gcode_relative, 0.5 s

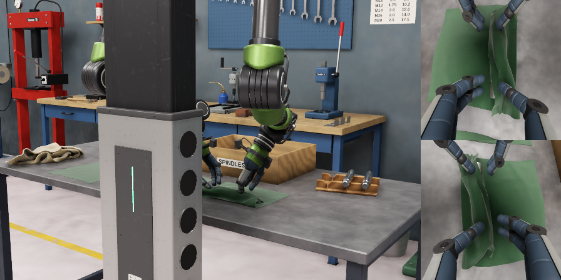R 249 -46 43, 16 43 -89, 98 0 17, 22, tips 0 -19 145, 12 19 147, -12 19 146. L 240 76 38, 15 -42 -89, -99 0 -17, 23, tips 0 21 146, 12 -19 147, -12 -20 147. Base. Camera -1058 -889 458, 79 59 -17, 60 -80 0

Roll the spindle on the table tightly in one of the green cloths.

T1 G91 G1 X0.4 Y0.2 Z-0.3 A0.0 B0.0 C0.0 S23.7
T2 G91 G1 X10.3 Y-0.2 Z0.5 A0.0 B0.0 C0.0 S22.4
T2 M100 (thumb) 0.0 0.0 -1.0
